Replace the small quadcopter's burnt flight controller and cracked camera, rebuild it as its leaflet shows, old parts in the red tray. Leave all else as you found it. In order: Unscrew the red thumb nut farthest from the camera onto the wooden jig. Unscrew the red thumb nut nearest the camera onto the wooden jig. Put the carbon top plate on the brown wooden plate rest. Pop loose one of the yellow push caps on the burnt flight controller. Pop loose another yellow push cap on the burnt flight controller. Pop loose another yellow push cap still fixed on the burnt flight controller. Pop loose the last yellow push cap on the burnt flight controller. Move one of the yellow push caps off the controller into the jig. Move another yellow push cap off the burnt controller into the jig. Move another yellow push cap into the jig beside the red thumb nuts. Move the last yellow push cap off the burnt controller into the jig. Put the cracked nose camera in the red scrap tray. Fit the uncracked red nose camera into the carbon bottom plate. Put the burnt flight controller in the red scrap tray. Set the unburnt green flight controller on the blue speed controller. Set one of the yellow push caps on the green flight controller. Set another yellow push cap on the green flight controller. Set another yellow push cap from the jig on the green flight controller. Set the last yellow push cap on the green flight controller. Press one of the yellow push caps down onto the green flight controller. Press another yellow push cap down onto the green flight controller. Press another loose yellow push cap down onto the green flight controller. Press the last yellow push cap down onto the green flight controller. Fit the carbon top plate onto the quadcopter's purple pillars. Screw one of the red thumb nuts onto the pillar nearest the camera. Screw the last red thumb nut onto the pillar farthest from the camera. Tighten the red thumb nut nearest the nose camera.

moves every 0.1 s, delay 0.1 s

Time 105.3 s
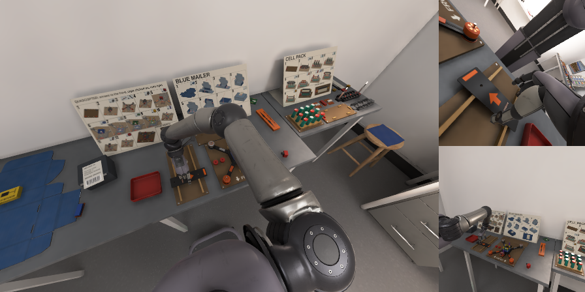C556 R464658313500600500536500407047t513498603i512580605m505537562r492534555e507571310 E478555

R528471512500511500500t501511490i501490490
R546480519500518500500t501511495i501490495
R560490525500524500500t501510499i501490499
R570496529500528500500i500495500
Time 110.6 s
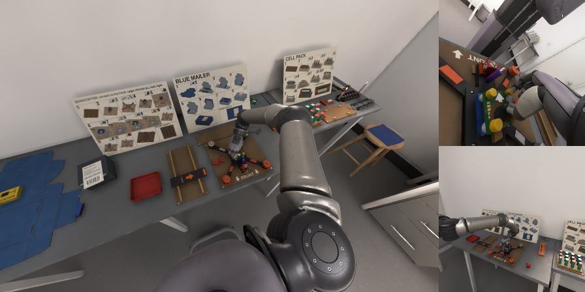C556 R519662338492598483461482410000t514531589i516546591m505537553r492536547e550577315 E478555

Rt500499500i500500501
Rt500498500i500501500
Rt500497500i500502499
Rt500497500i500503499
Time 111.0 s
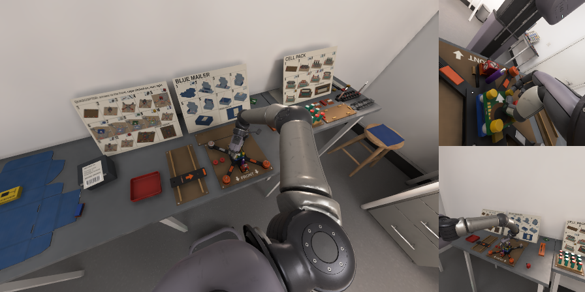C556 R519662338492598483461482410001t514529589i515549593m505537553r492536547e550577315 E478555

Rt500492502i499509499m500499503r500499503
Rt500491502m500499506r500499504
Rt500490502i499505500m500499506r500499504
Rt501492501m500500505r500499504
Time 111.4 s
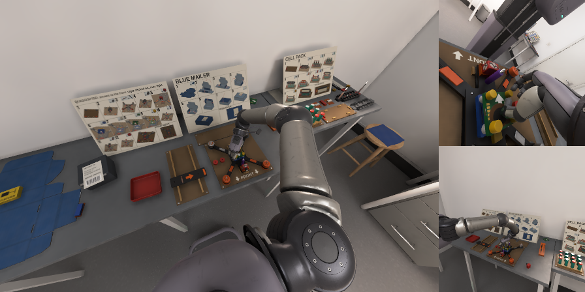C556 R519662338492598483461482410011t513523589i514557591m505536557r492535551e550577315 E478555

Rm500500504r500499504
R500501499504500498500t501495501
R500501498510500495500
R500494498511502495500
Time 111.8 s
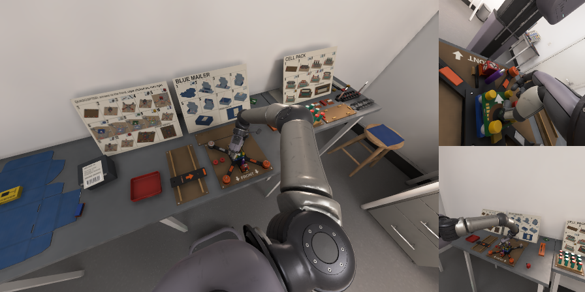C556 R519662338493599485461484409015t514519589i514557592m505536562r492534555e551576315 E478555

R500485499508504496500t500496502i500498500
R499482502504516498500t500502501
R497486505503531498500t500504500
R496492509502548498500t500505500
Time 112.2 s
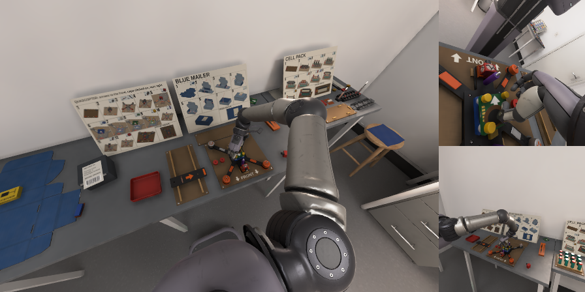C556 R519658339497600494453493412016t514517591i514556592m505536562r492534555e554570314 E478555

R495496513502561498500t500505500
R494498515502570498500t500503499i501497499
R494498515502573498500t500499500i500499500
R494498514501570498500t500502499i500497499
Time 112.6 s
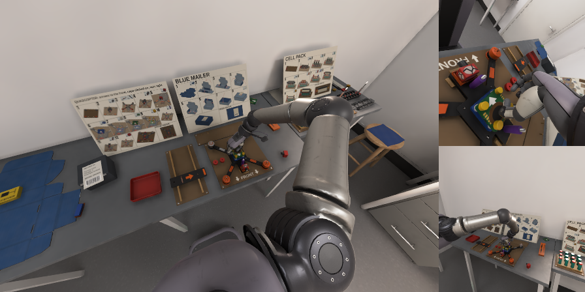C556 R518657343498600499410497457010t514522590i515554591m505536562r492534555e565566309 E478555

R495498513501563499500t500501500i499501500
R496499511500553499500t500502500
R497499509500542499500
R498499506500528499500
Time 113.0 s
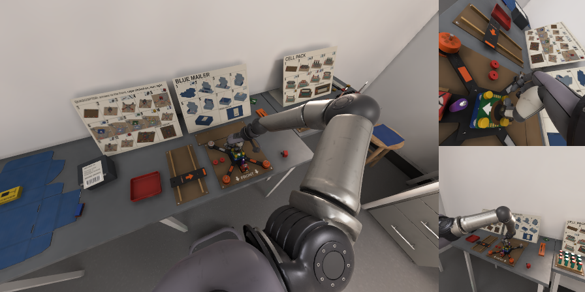C556 R516657347499600500402499522009t514523590i515555591m505536562r492534555e571560305 E478555

hold
hold
hold
hold
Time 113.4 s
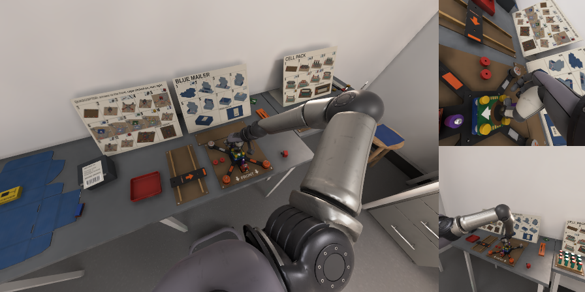C556 R516657348500600500408500539009t514523590i515555591m505536562r492534555e571558304 E478555

hold
hold
hold
R499500500
R498500500
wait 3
R501504498500501500500
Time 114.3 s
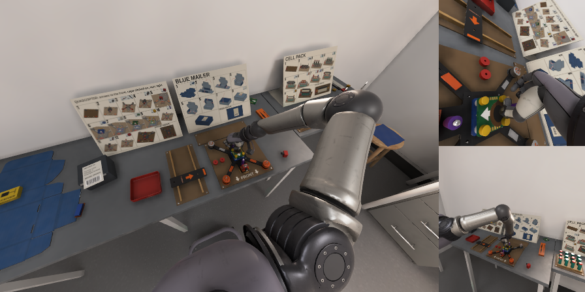C556 R516657349500600500408500539009t514523590i515555591m505536562r492534555e570558304 E478555

R502508498
R502512498
R501513499
R500512499
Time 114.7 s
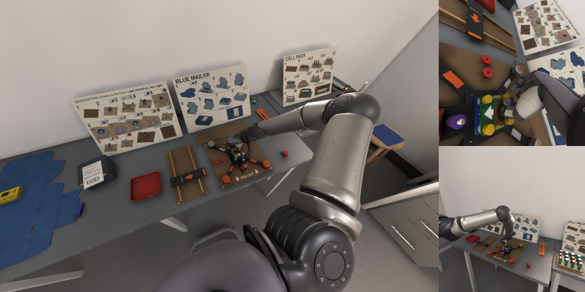C556 R516660348500600500408500540009t514523590i515555591m505536562r492534555e571560305 E478555

R500508500t500504500i500496500
R500505500t500505500
Ri500495500
Rt500498500i500495500
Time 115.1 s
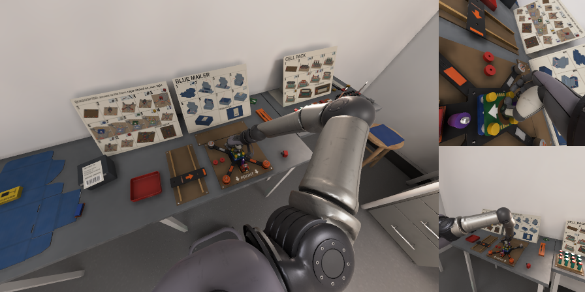C556 R517662349500600500409500540005t514526590i515552591m505536562r492534555e571562305 E478555

Rt500498500i500499500
Rt501505498i501494497m500501499r500500499
Rt501513495i502489493m500500497r500500497
Rt502517492i503486490
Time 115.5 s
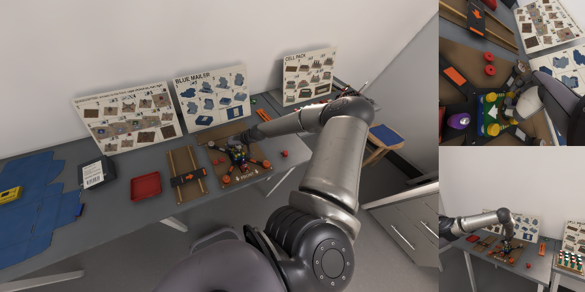C556 R517662349500600500408500540004t514526589i515550591m505536561r492534554e571563305 E478555

Rt502515493m500500497r500500498
R499500498501500503500t503516492i503484490m500500497r500500498
R499500498503500507500t503514494i503486492r500500498
R499500497504500510500t503515493i503484490m500500497r500500498
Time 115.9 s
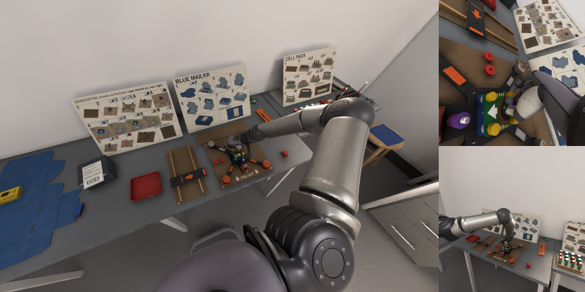C556 R517662349498600501409498540002t514528589i516550591m505536557r492534551e572563305 E478555

R500499498505500511500r500500498
R500499498505500510500m500500498r500500498
R501499498504500509500t504514494i504483489m500501498r500501498
R501499498503500506500
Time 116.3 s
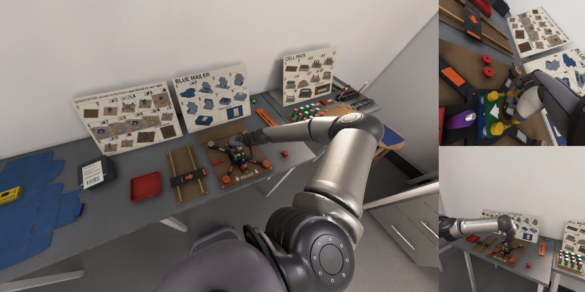C556 R516662348487599506409486540001t513530588i515549592m505536555r492534549e579570301 E478555

R500499498502500504500
Ri504483487m500501499r499501499
hold
hold
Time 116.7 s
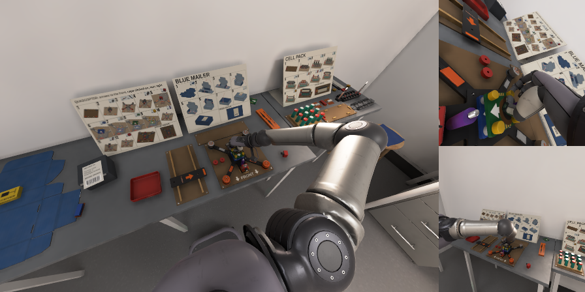C556 R517662349483598508410481540000t514530589i515547592m505538553r491536547e583574298 E478555

hold
R499499499
R499499499500500500500
hold
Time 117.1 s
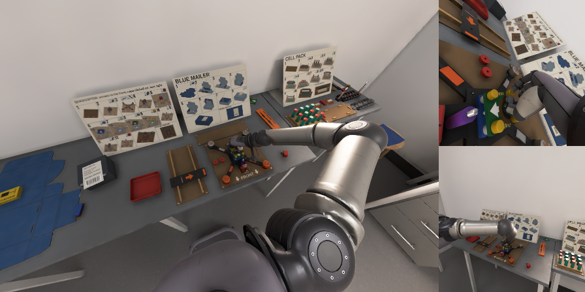C556 R517662349483598508410481540000t514530589i516547591m505538553r491536547e583574298 E478555

hold
R499499499
hold
hold
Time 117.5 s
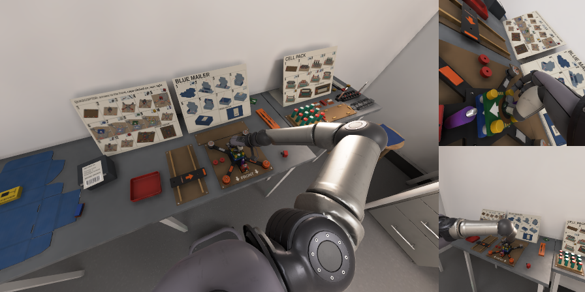C556 R517662349483598508410481540000t515530589i516547590m505538553r491536547e583574298 E478555

hold
Ri503487491
Rt501507497i501493496
Rt500499500i500499500
Rt500498500i500501500
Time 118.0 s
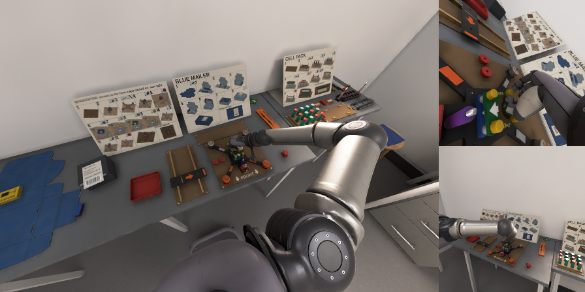C556 R517662349483598508410481540000t514530589i515547591m505538553r491536547e583574298 E478555

Rt500497500i500502499
Rt500497500i500503499
Rt500494502i499507500m500499503r500499502
Rt500493502i499507500m500499506r501498505
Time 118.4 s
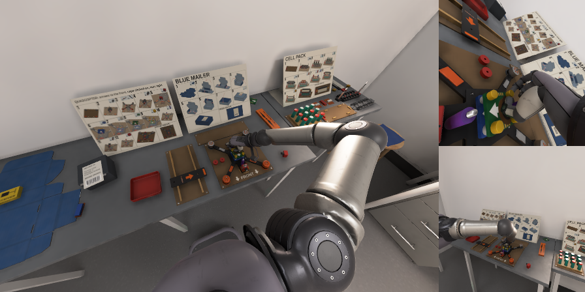C556 R517662349483598508410481540005t514526589i515551591m505538553r491536547e583574298 E478555

Rt500493502i499505501m500498506r501498505
Rt500493501m500499506r500499505
Rm500500504r500500504
R499501498498500496500
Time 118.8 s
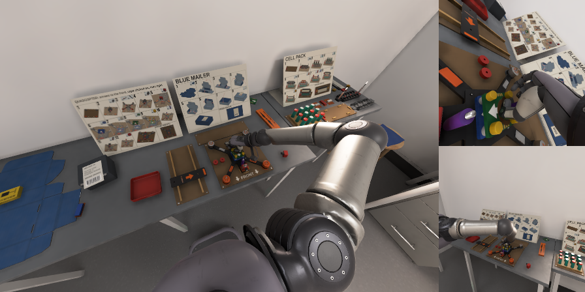C556 R516661349483598508410481540013t514521590i514557592m505536560r492534553e583573298 E478555

R498501497496500490500
R499495498495501488500
R500485499496503491500t501496502i500499500
R503481501498514495500t501503501
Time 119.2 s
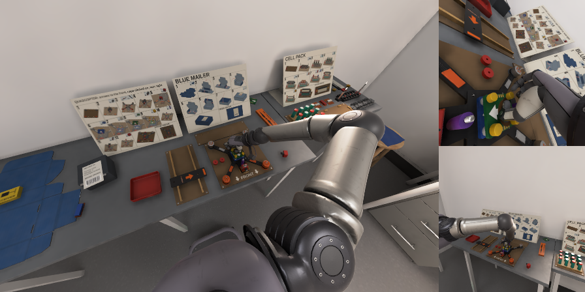C556 R516661348491600504409490541016t514518590i514557592m505537562r492534555e579568301 E478555

R507485501499530497500
R510492503499547498500t500505499i500499500
R513496504498561498500t500502499i501497499
R515498505497569498500t500507497i501492496m500500499r500500499e478482509
